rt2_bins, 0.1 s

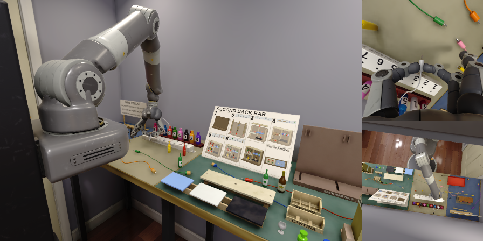R 540 307 923, -15 0 -99, -58 81 8, 4, tips 0 -18 159, 30 97 175, 0 10 161, -30 100 174. Base. Camera -106 -501 1275, 73 64 -25, 66 -75 1

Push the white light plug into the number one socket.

0 131 132 129 135 116 132 255 128 128 128 128 127 128 128 128 128 128 126 129 128 128 128
